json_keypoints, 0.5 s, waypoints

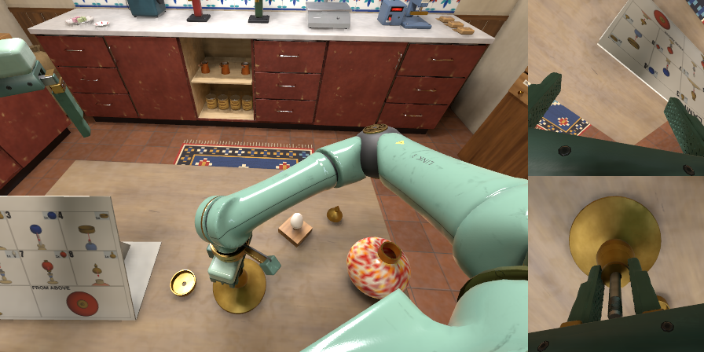R 335 -68 88, 0 0 -100, -74 67 1, 26. L 522 143 401, 0 -1 -100, 0 100 -1, 110. Base. Camera 129 -35 617, 61 -30 -73, -44 -90 0
{"right": {"points": [335.8, -68.4, 207.6, 352.7, -83.4, 87.5, 318.3, -52.4, 87.7]}, "left": {"points": [522.0, 143.4, 520.7, 521.8, 207.6, 400.3, 521.8, 77.6, 401.1]}, "base": [0.0, 0.0, 0.000]}

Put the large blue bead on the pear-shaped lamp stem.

{"right": {"points": [335.8, -68.4, 205.8, 368.8, -98.2, 85.6, 301.9, -37.8, 86.0]}, "left": {"points": [522.5, 143.4, 520.5, 522.3, 207.7, 400.1, 522.3, 77.7, 400.9]}, "base": [0.1, 0.1, 0.000]}
